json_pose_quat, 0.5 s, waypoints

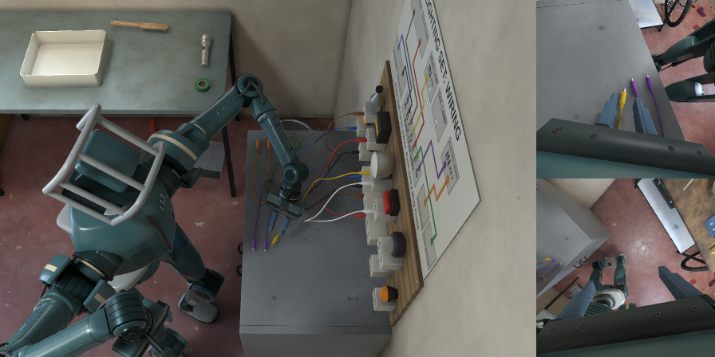R 322 -252 1340, 0 0 -100, 0 -100 0, 110. L 347 269 953, 0 -58 -81, -100 2 -1, 28. Base. Camera 671 -365 2421, -26 46 -85, 88 47 -1
{"right": {"position": [0.322, -0.252, 1.340], "rotation": [0.000, -1.000, 0.000, 0.000], "gripper": 0.110}, "left": {"position": [0.347, 0.269, 0.953], "rotation": [0.216, 0.666, -0.680, 0.217], "gripper": 0.028}, "base": [0.000, 0.000, 0.000]}

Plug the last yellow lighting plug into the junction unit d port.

{"left": {"position": [0.349, 0.261, 0.914]}}
